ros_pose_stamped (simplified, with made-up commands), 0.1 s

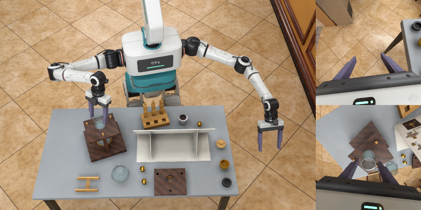R 373 -360 246, 20 -17 -97, 65 76 0, 74. L 650 534 71, 50 -4 -86, -7 -100 0, 96. Base. Camera 1440 -228 1655, -61 11 -79, 20 98 -2
right_pose: {position: {x: 0.3734, y: -0.3598, z: 0.2460}, orientation: {x: 0.344, y: 0.930, z: -0.043, w: 0.123}}
right_gripper: {position: 0.0744}
left_pose: {position: {x: 0.6504, y: 0.5342, z: 0.0711}, orientation: {x: 0.965, y: -0.033, z: 0.260, w: 0.010}}
left_gripper: {position: 0.0958}
base: {forward: 0.0000, left: 0.0000, turn_left: 0.000}

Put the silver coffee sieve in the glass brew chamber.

right_pose: {position: {x: 0.3726, y: -0.3569, z: 0.2818}, orientation: {x: 0.344, y: 0.930, z: -0.042, w: 0.121}}
left_pose: {position: {x: 0.6504, y: 0.5343, z: 0.0710}, orientation: {x: 0.965, y: -0.033, z: 0.260, w: 0.010}}
base: {forward: 0.0000, left: -0.0001, turn_left: 0.000}
